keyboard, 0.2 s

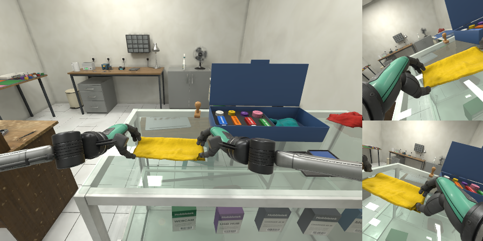R 70 336 441, -46 81 37, 1 -42 91, 27, tips 15 26 124, 24 68 125, 7 68 126, -10 40 66, -22 39 60. L -154 328 440, 31 86 40, -1 42 -91, 49, tips 15 -15 124, 24 -79 125, 6 -79 125, -10 -41 65, -21 -40 59. Base. Head 0 23. Camera 367, 0 46 89, 100 0 0

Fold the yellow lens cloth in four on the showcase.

R> d2 r5 s7 L> a1 r10 s9 k1 e2 j1
